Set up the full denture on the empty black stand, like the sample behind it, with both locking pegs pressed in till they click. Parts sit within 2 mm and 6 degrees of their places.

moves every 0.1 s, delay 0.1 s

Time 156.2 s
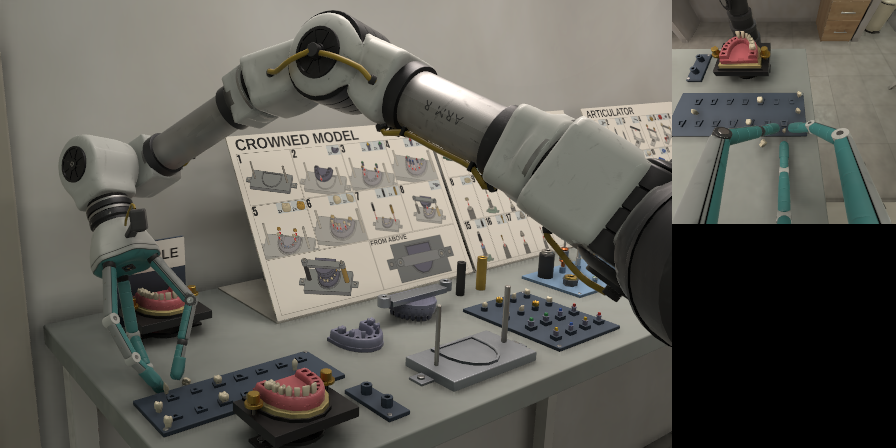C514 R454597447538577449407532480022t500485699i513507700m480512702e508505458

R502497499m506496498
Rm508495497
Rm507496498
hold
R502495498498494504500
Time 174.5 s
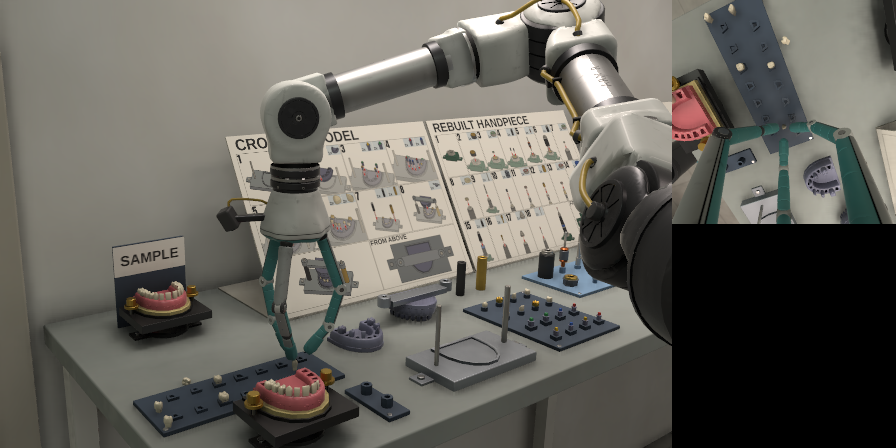C514 R493594462500600500527500596019t500485700i514508700m486508700e577498485

R501509499
R501506498
R501503499
hold
Ri499499500
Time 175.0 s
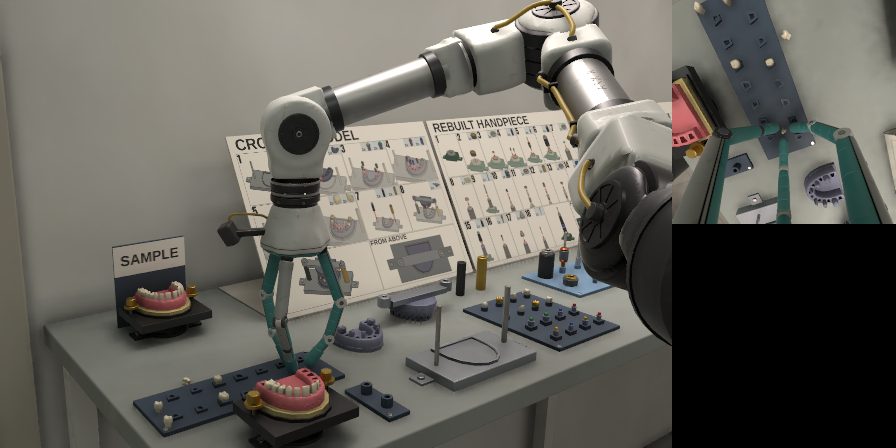C514 R493598462500600500526500597019t500485700i514508699m486508700e576500485

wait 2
Rt500506500i496498501m505498500
hold
Rt500506500i496498500m505497500
Rt500506500i500500499m505497500
Rt500506500m505497500
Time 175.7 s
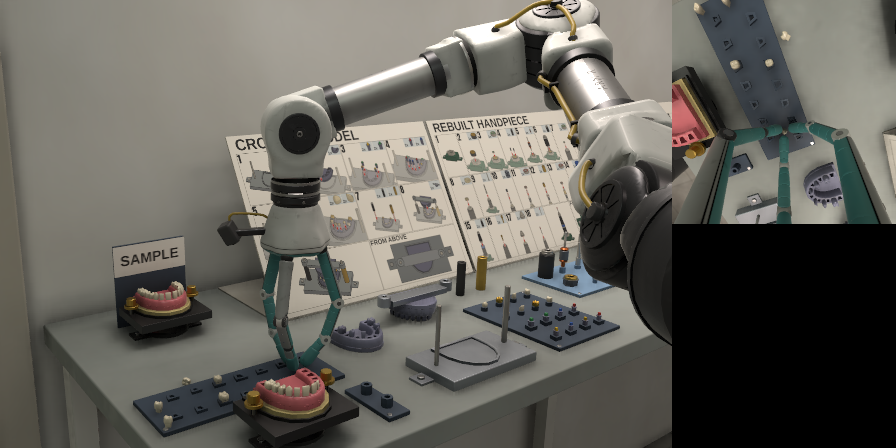C514 R493598463500600500526500597010t500491700i512507700m491505700e576499485

Rt500505500m505497500
Rt500503498i496498499m504498498
Ri495497499
hold
Rm503498498
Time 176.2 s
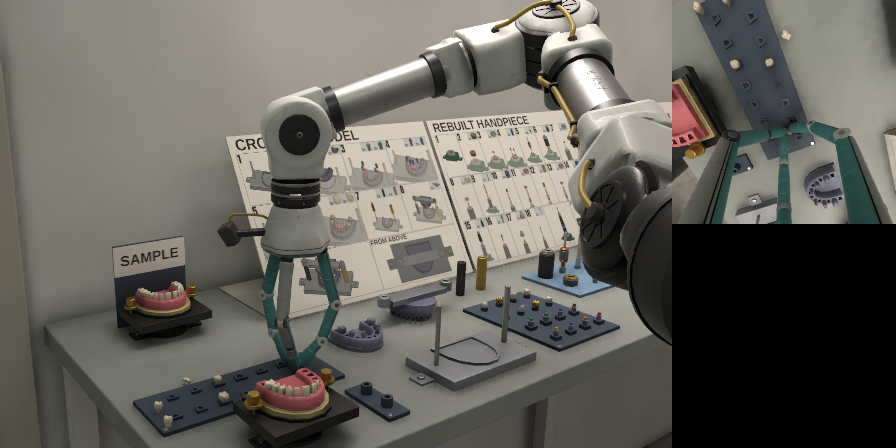C514 R493598463500600500526500597003t500496699i513507699m495503699e576500485

hold
hold
hold
hold
Rt500499500i501500500m501499499
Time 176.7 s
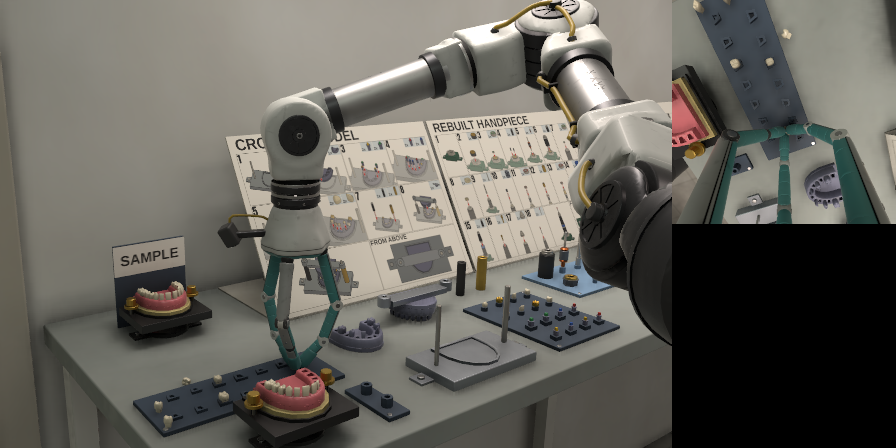C514 R493598462500600500526500597001t500496699i509505698m495504699e576500485

Rt500493501i503502501m496502500
Rt500490501i504503502m493504501
Rt500491500i504502501m493504500
hold
Rt500499500m498500500
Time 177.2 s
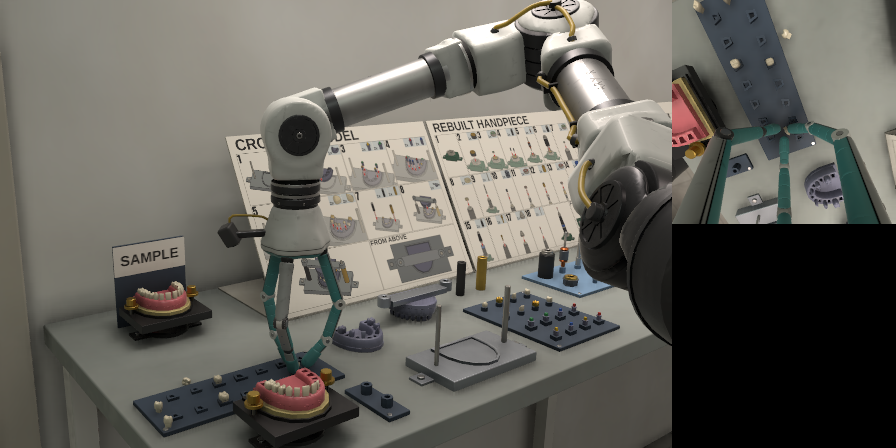C514 R493598462500600500526500597014t500486700i511507699m488507699e576500485

Ri503501501
hold
Ri503502501
hold
Ri504502501
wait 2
R501488499
R502479499i504502502
R502479499
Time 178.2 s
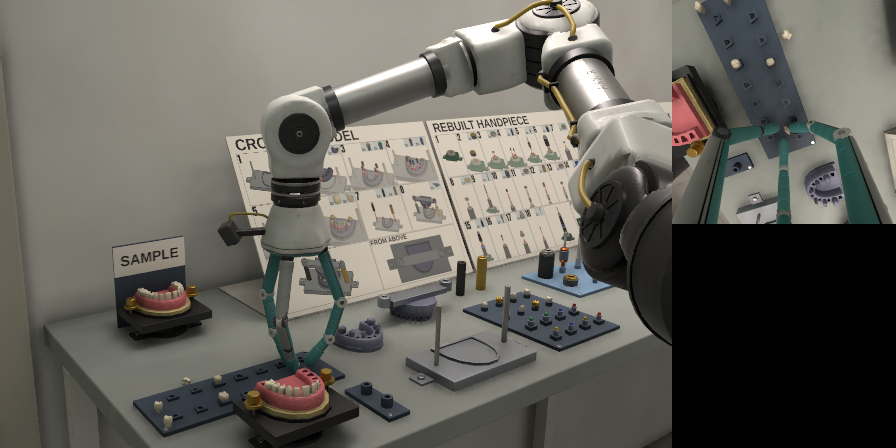C514 R493597462500600500526500597019t500485700i515508700m486507699e576499485

Ri499499500
Ri497499499
hold
hold
hold
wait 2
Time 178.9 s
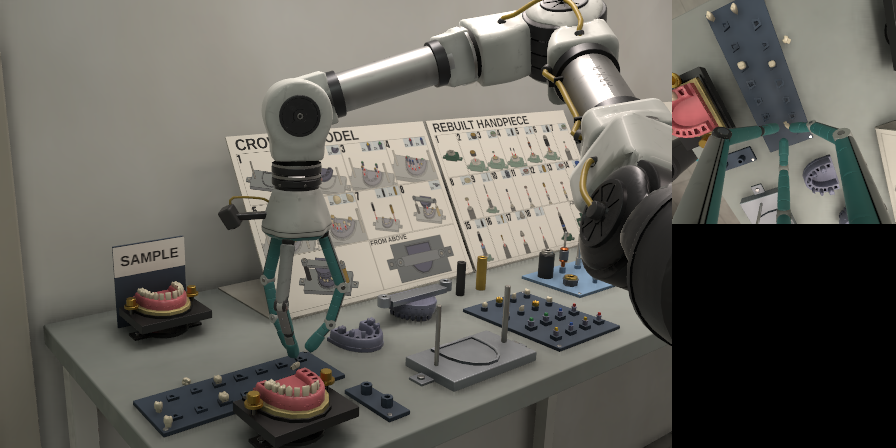C514 R493593462500600500526500597018t500485700i514508700m486507699e577498484

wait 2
R501498500501521500500
R501498500501542500500
R500498500501559500500e494479489
R500499499500564500500
R499499499500565500500
R500498499500566500500
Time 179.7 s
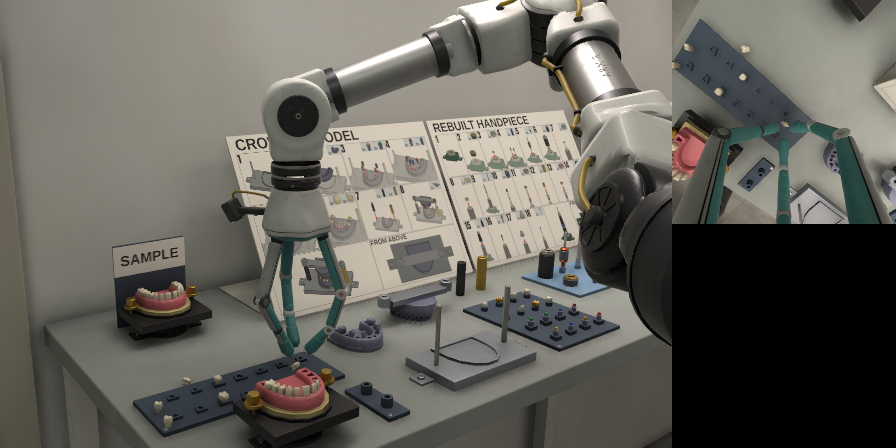C514 R493593463500600500573499568018t500485700i514508700m486507699e576491481

R500498500500566500500e491474483
R500498500500566501500
R499498500500566501500
R499498499500566500500
R500499500500566500500e488483486
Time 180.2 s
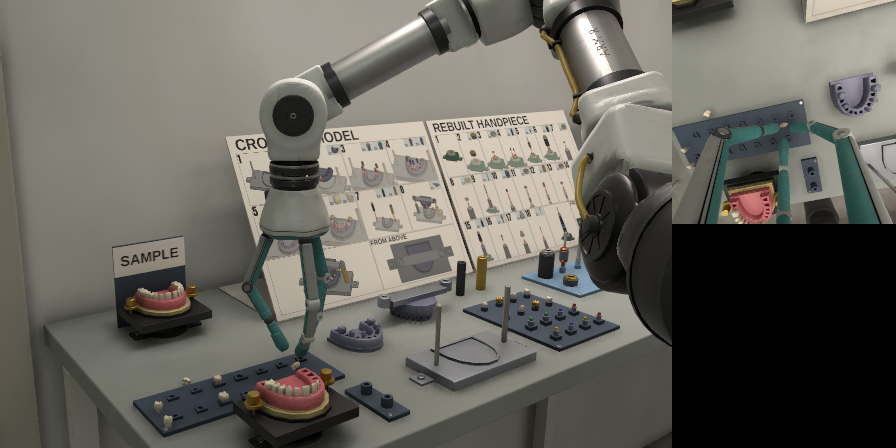C514 R493593463500600500598500480018t500485700i514508700m486507699e573480473

R500499500500566500500e492492493
R500499500500566500500e496498498
R499498500500566500500e496501500
R499498500501566500500e497503502
R499498499501566500500e498504503
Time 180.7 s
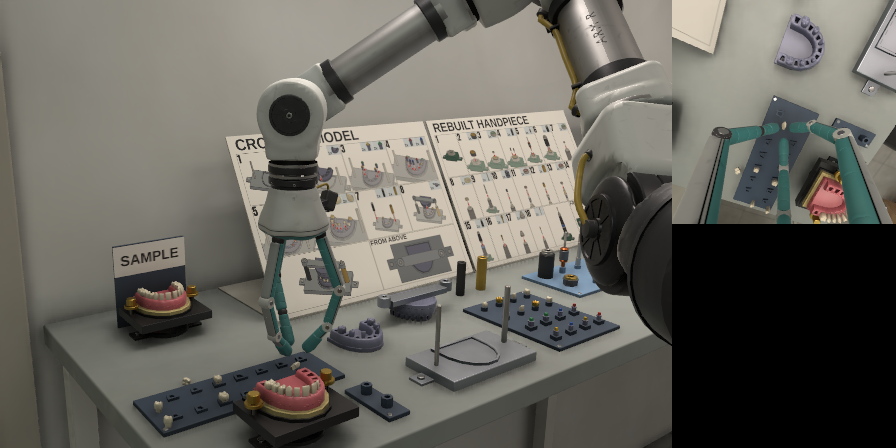C514 R492593463500600499540499408018t500485700i514508700m486507699e570474468

R500498499500566500500e499506506
R500499499500565500500e498505504
R499499500500565500500e497504503
R500500500500561500500
R500499499500543500500
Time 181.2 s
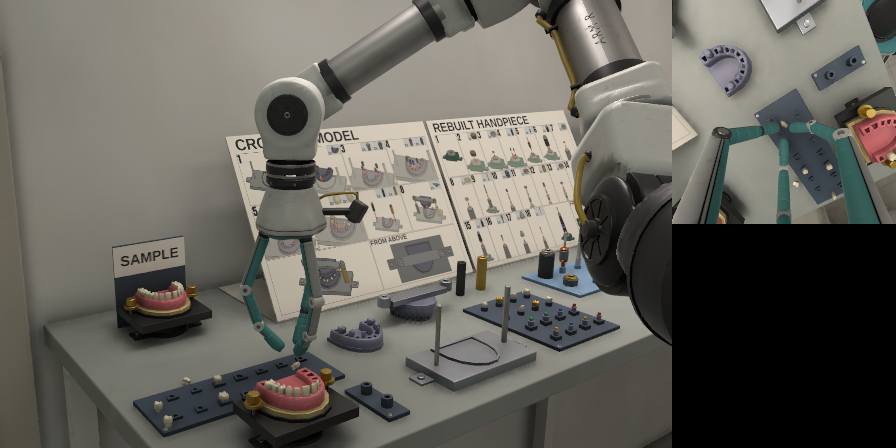C514 R492593463500600500449500414018t500485700i514508700m486507699e569475469

R501499499500523500500
hold
hold
hold
hold
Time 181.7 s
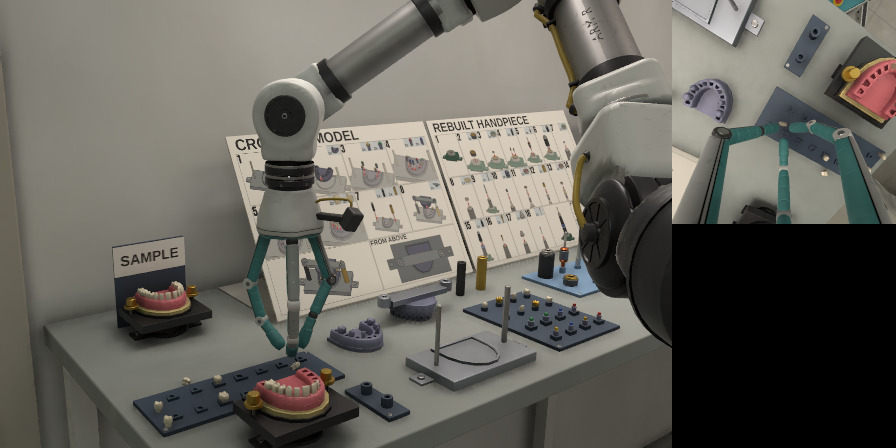C514 R491593463500600500420500439018t500485700i514508700m486507699e568472466

R501485499e509509510
R501472499e516508509
R501461499e520507508
R502460499e517508508
R501471499e511508508
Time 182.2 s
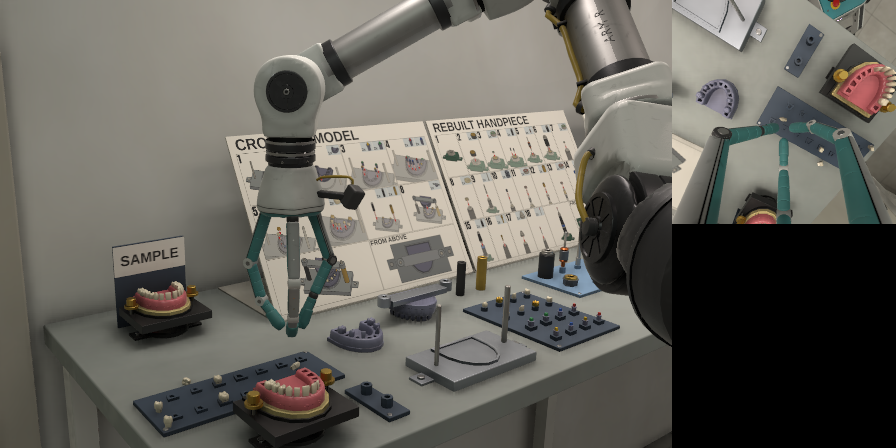C514 R491585464500600500421500439018t500485700i514508700m486507699e572473468

R500484499e505508507
R501494499e499505504
hold
hold
hold
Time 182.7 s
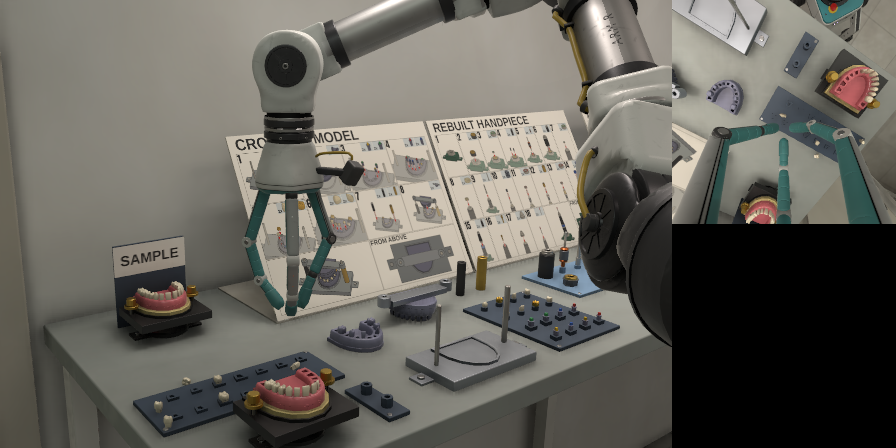C514 R491579463500600500421500439018t500485700i514508700m486507699e576475469

Rt500496501i503502501m497502501
Rt500476505i520511505m480512505
Rt500451506i545525506m455526506
Rt500434500i555531500m442534500
Rt500451495i547527494m453527494
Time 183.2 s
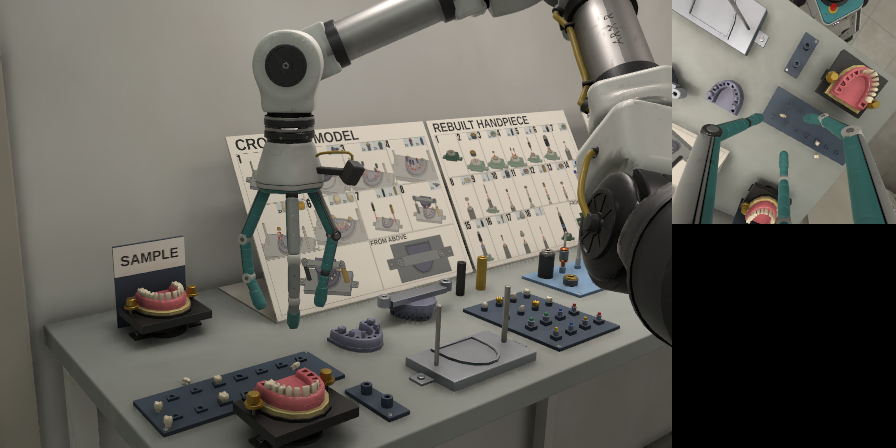C514 R491579463500600500421500439097t500444706i547527707m452527706e576475469

Rt500472494
Rt500490497
hold
Rm499501500
R501499499500495500500t500505500i496498500m505497500
R501499499500485500500t500511500i491495500m510494500
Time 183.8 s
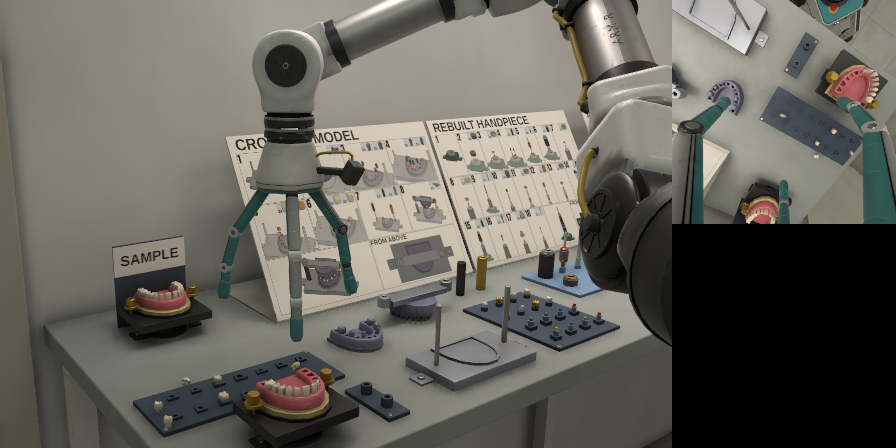C514 R491579463500600500421500439175t500404700i583548700m417548699e576475469

R501499498500475500500t500511500i491495500m510494500
R502499498500470500500t500511499i491495499m510495499
R502498498500468500500t500511500i491495500m510495500
R502498499500468500500t500512500i491495500m510494500
R501498498500468501500t500512500i490494500m511494500
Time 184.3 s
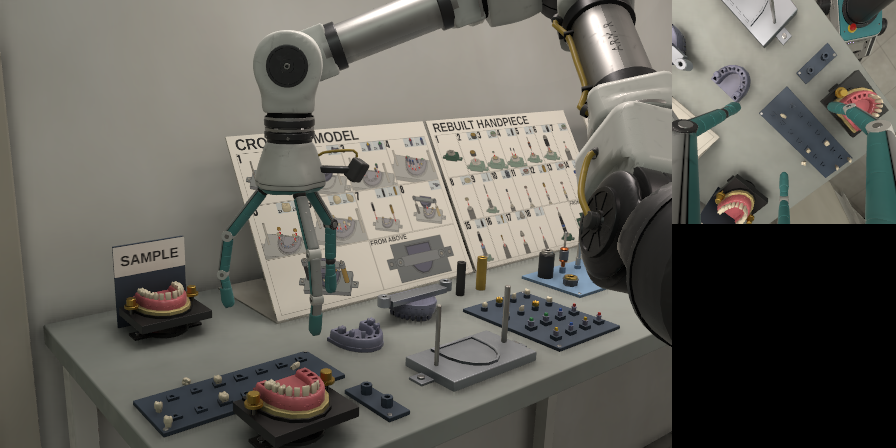C514 R492579463500600500444500417144t500422699i569540700m433539699e577479473

R502499498500468501500t500511500i491495500m510494500
R502499498500468500500t500512500i491495500m510494500
R502499498501468500500t500512500i490494500m511494500
R501499498500468500500t500512500i490494500m510494500
R501499498500468500500t500512500i490494500m510494500
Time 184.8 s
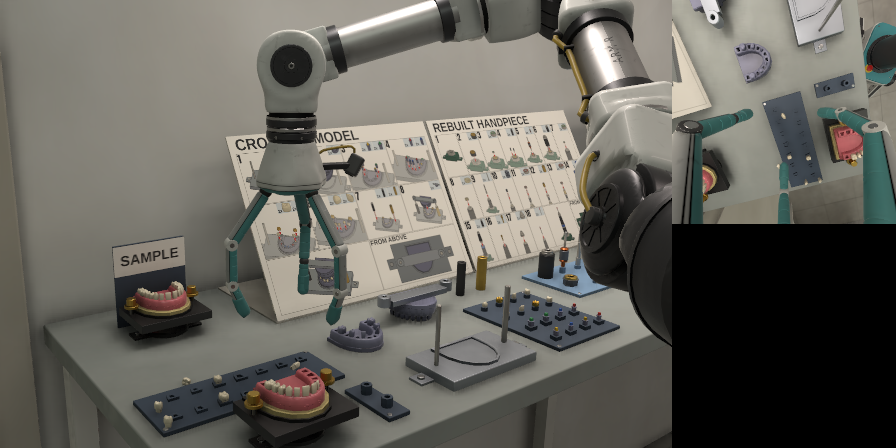C514 R492579463500600500487500401105t500442700i553531700m450529699e578485477

R502498498500468500500t500512499i490494500m510494499
R502498499500468500500t500512488i490494500m510494490
R502498498500474500500t500512477i490494489m510494480
R502499499500484500500t500512472i489494478m510494471
R501499499t500511481i490494470m509495479
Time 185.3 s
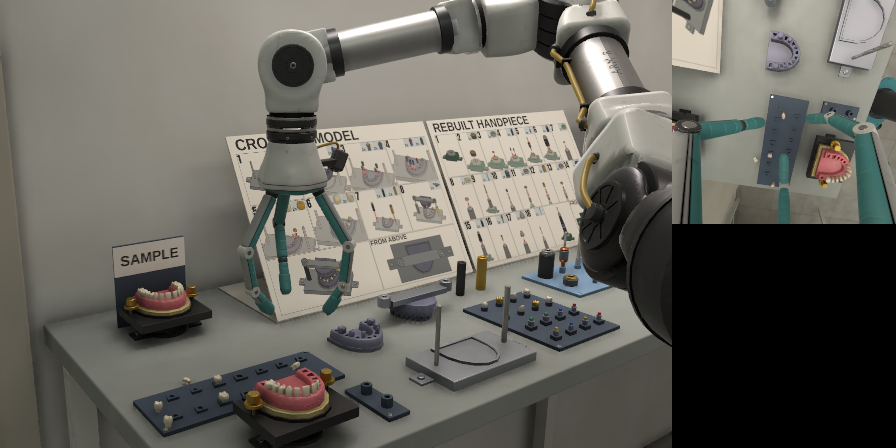C514 R492579463500600499532499405063t500464686i536520697m468518688e579491481

Rt500510492i492495480m508495490
Rt500509499i492495491m508495498
Rt500505500i492496498m505497500
Rt500505500i495498500m505498500
Ri495498500m504498500
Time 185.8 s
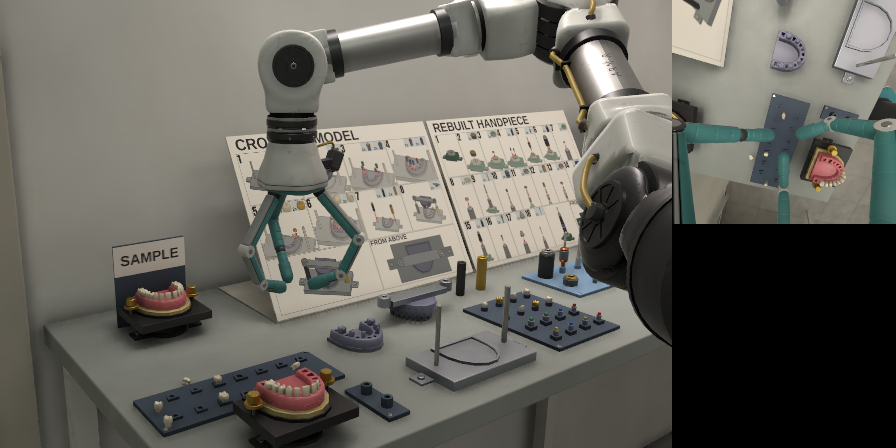C514 R492579463500600499538499407029t500480668i520511668m482510668e579492481

Rt500502499i498499499m502499499
Rt500505497i494496497m506497497
Rt500501500i500499500m500499500
Rt500502499i497498499m503498499
Rt500498502i501501502m498501502
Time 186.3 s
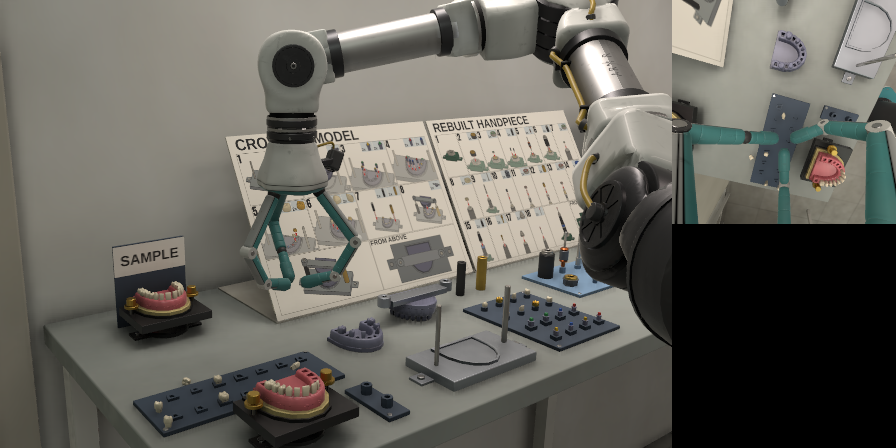C514 R492579463500600499538499407017t500485666i513508666m488507666e579492481

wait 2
R501510499
R501521499
R501530498
R500532499
R501533499
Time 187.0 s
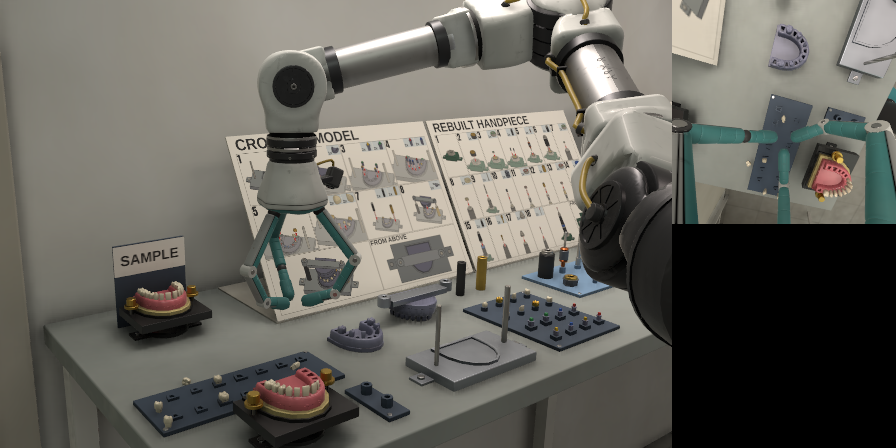C514 R492586463500600499538499407020t500484668i514508668m486508668e578494482

R501533499
R501533499
R501531498e492518508
R501522499
hold
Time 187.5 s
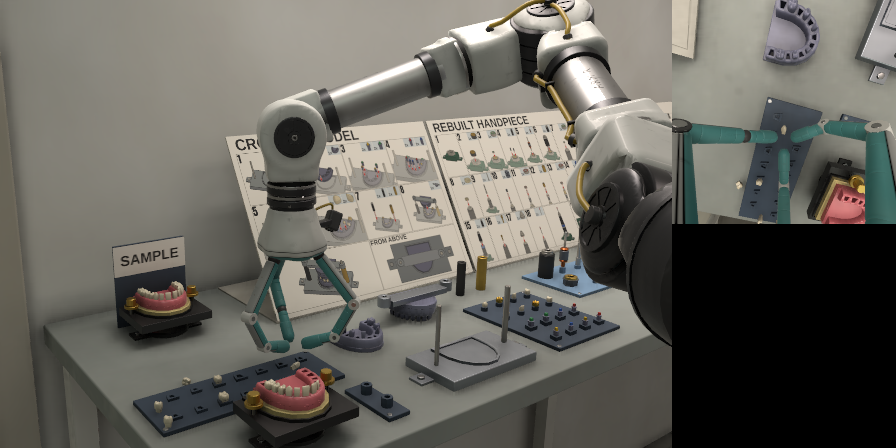C514 R492600463500600499538499407020t500484668i514508668m486508668e574499485

R501502499
hold
hold
hold
R501503499501502500500
R501507499501505500500
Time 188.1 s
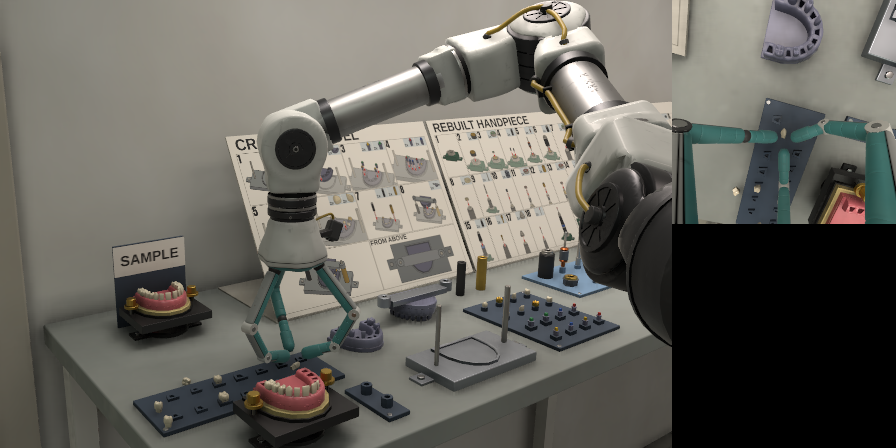C514 R492602463500600499538499407020t500484668i514508668m486508668e574501486

R501511499
R500510500500504500500
R500508499
R501505499
R501503499
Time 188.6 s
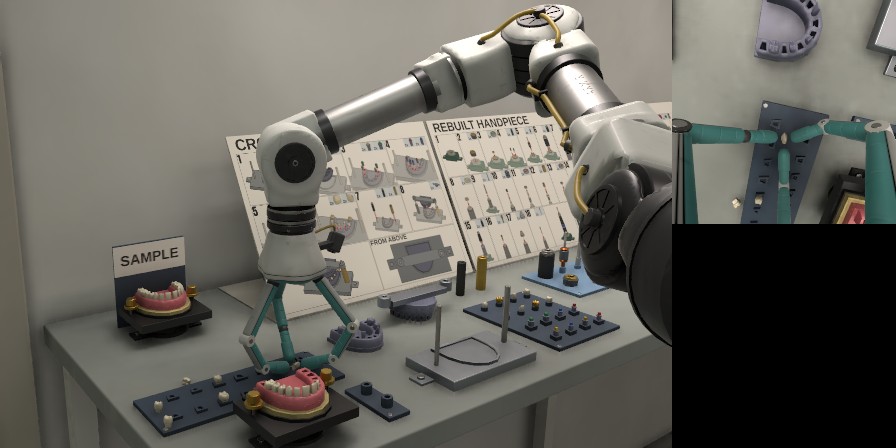C514 R492607463500600500533500406020t500484668i514508668m486508668e572502486

hold
hold
Rt500505500i495497500m505497500
hold
Rt500504501i495497500m505497500
Rt500504501i495497500m505497500
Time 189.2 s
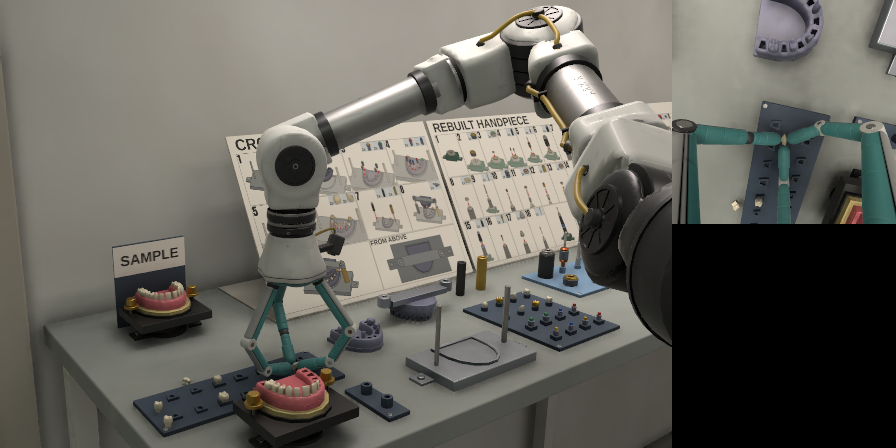C514 R492607463500600500533500405009t500489667i510506668m491505668e572502486

Rt500504501i495497500
Rt500499500i499499499m501500499
Rt500501498i497498497m503499497
hold
hold
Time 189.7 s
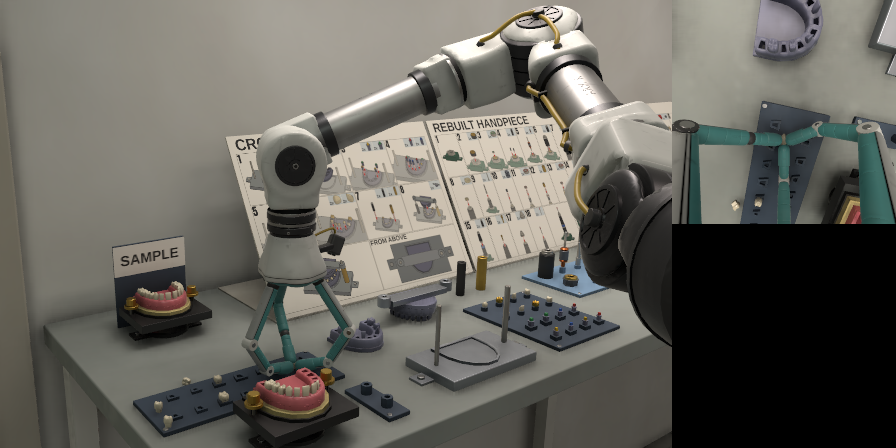C514 R492607463500600500533500405005t500491666i508505667m493504667e572502486

Rt500501500m502499499
hold
hold
R501496499
R501493499
R501486499
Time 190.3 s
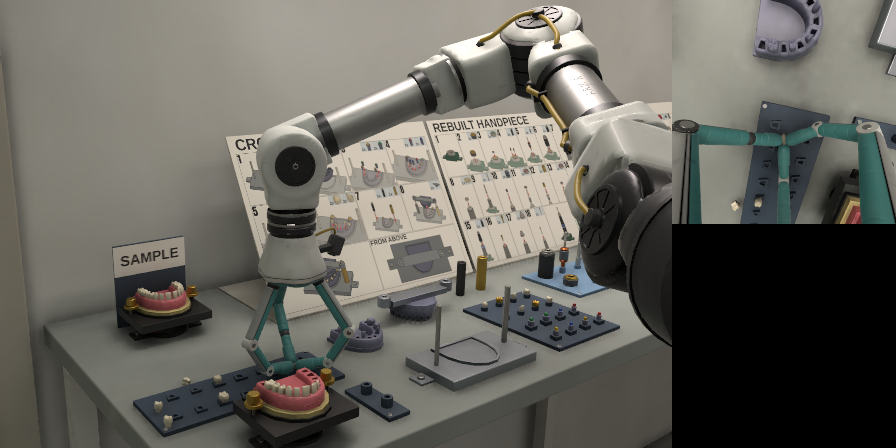C514 R492607463500600500533500405005t500491666i508504667m493504667e572502486

R499481498500498501500
R492481493500490501500
R483485488500480500500
R475492483500470500500
R469497480500464500500
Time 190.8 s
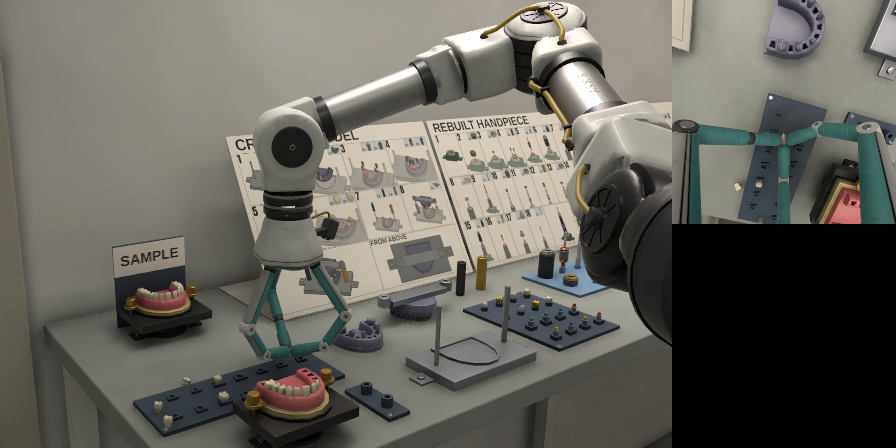C514 R490601461500600500541500409005t500490667i508504667m493504667e572502486

R466498478500461500500
R465498478500460501500e460513498
R465498477500459501500
R465498477500459501500
R465498476500459501500
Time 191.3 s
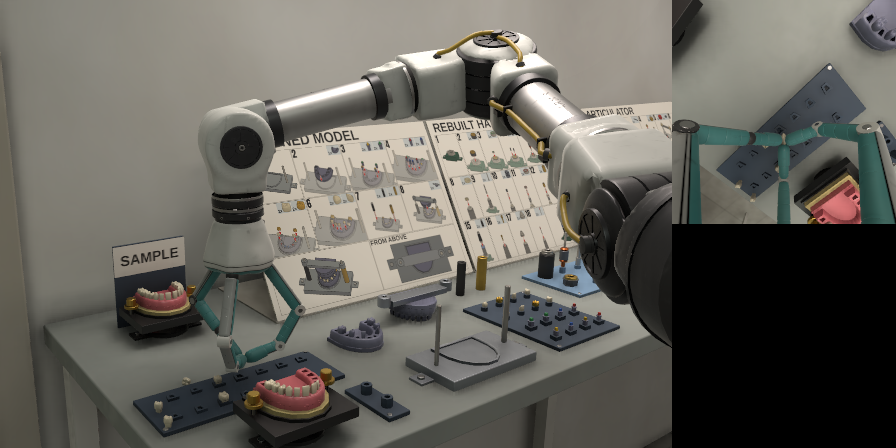C514 R476601453501600500583500444005t500490667i508504667m493504667e556509487

R465499477500459501500
R467500477499461501500
R471502480499465501500
R479508485499475501500
R489513492500486501500
